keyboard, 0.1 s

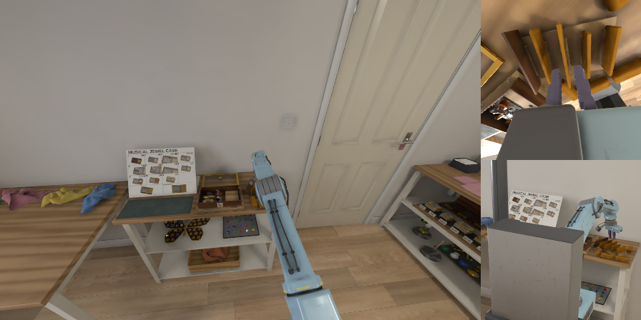R 119 644 792, 7 98 17, 94 0 -34, 19. Base. Camera 1535, 0 52 85, 100 0 0

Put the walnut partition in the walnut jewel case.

> a20 f3 w7 i3 l1
